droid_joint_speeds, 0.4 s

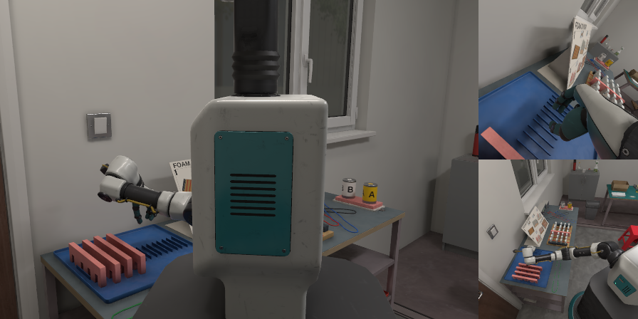R joints 24 41 70 -4 -100 101, 398 -651 123, 9 -10 -99, -47 -88 5, 24, tips 15 27 124, 24 66 125, 7 67 125, -10 40 67, -21 39 59. Torso joints 408. Base. Camera -43 545 568, 10 -98 -19, -99 -11 1

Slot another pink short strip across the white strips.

[0.13, -0.35, -0.14, -0.45, 0.18, 0.70, 0.75, 0.000, 0.000, 0.000, 0.000, 0.000, 0.000, 0.000, 0.000, 0.000, 0.000, 0.000, 0.000, 0.000, 0.000, 0.000, 0.000, 0.000, 0.000, 0.000]
